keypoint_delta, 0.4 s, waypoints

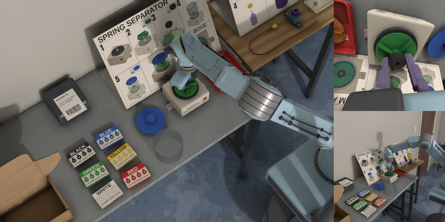R 3 1637 955, -1 100 -1, -53 -1 -85, 27. Camera 2521, -4 89 45, 100 4 0

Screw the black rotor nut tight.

R503500501503499487501500515
